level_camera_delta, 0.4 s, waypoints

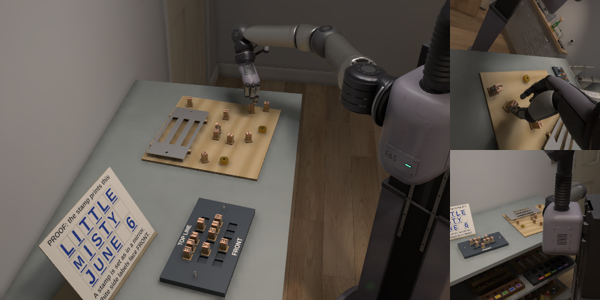R 88 876 1421, 0 100 0, 24 0 -97, 11, tips 13 23 104, 12 56 106, 6 37 62, -8 34 55. Base. Camera 935, 0 61 80, 100 0 0

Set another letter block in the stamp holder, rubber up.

R498521500500500500501t500500500i500500500m500500500r500500500
